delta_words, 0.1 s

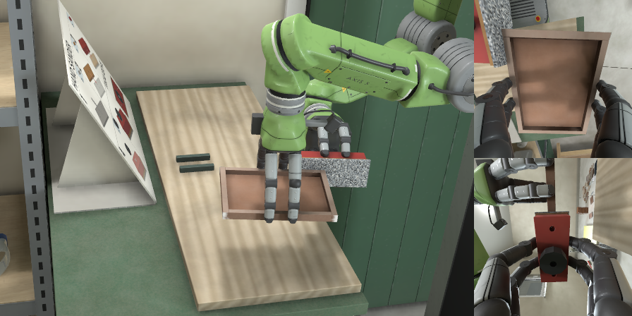R 211 713 1173, 6 0 -100, 0 100 0, 39, tips 18 -27 145, 18 28 146, -18 28 146, -18 -27 145. L 107 704 1074, 0 100 -1, 6 -1 -100, 126, tips 18 74 146, 18 -70 147, -18 -70 147, -18 74 146. Base. Camera 870, 3 52 86, 100 -6 0

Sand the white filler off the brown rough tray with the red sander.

R left 17 up 2 near 3 tipaway 0 close 15t500534484i500453474m500451473r500546475 L right 1 away 3 ccw 1 close 12t501463505i499564498m499564498r499425496 B500500500
